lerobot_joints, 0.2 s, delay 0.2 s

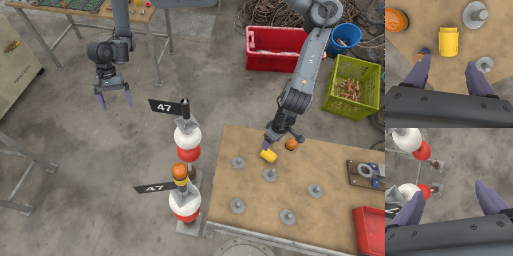R joints -8 10 -2 134 43 -104 140, 411 -299 1110, 43 5 -90, 10 -100 -1, 94. L joints 75 40 -108 69 -59 -4 -27, 543 340 948, 4 2 -100, 53 -85 0, 65. Torso joints 612. Base. Camera 952 -21 1808, -51 2 -86, 6 100 -1
{"right_j1.pos": -7.6, "right_j2.pos": 9.5, "right_j3.pos": -2.1, "right_j4.pos": 134.0, "right_j5.pos": 43.4, "right_j6.pos": -103.7, "right_j7.pos": 139.6, "right_grip.pos": 100, "left_j1.pos": 75.1, "left_j2.pos": 39.9, "left_j3.pos": -107.5, "left_j4.pos": 69.3, "left_j5.pos": -59.4, "left_j6.pos": -3.7, "left_j7.pos": -27.3, "left_grip.pos": 69, "t1.pos": 611.6, "forward.pos": 0.0, "left.pos": 0.0, "turn_left.pos": 0.0}

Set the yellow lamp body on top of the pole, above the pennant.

{"right_j1.pos": -7.6, "right_j2.pos": 9.6, "right_j3.pos": -2.0, "right_j4.pos": 133.9, "right_j5.pos": 43.4, "right_j6.pos": -103.8, "right_j7.pos": 139.5, "right_grip.pos": 100, "left_j1.pos": 75.0, "left_j2.pos": 39.8, "left_j3.pos": -107.5, "left_j4.pos": 69.3, "left_j5.pos": -59.4, "left_j6.pos": -3.8, "left_j7.pos": -27.2, "left_grip.pos": 69, "t1.pos": 611.6, "forward.pos": 19.8, "left.pos": 45.5, "turn_left.pos": -3.1}
